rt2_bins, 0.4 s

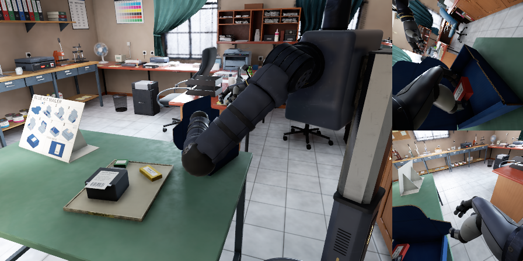R 583 -152 1059, 15 66 -74, 98 -22 0, 36, tips 15 22 124, 23 72 125, 6 72 125, -9 40 66, -21 39 60. L 492 96 924, 43 -5 -90, -13 98 -12, 43, tips 16 -16 125, 24 -76 125, 7 -73 125, -10 -43 56, -22 -42 51. Base. Camera -257 871 1425, 67 -64 -37, -70 -72 -1

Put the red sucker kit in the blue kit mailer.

0 128 128 128 128 128 128 160 128 128 128 128 128 128 128 128 128 128 128 128 128 128 128 127 128 101 128 128 128 178 128 128 128 128 128 128 128 128 128 128 128 128 128 128 128 128 128 128
